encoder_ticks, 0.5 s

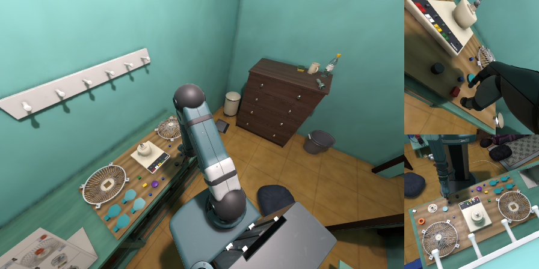R joints 6 46 133 -38 -24, 493 -46 851, 6 -25 -97, 98 22 0, 18, tips 15 22 124, 16 66 124, 6 44 74. Torso joints 718. Base. Camera 6 131 1666, 54 -35 -77, -54 -84 0
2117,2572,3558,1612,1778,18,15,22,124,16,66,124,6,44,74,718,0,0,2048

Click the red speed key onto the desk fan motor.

2116,2591,3550,1600,1774,17,15,24,124,15,69,125,6,44,74,718,0,0,2048
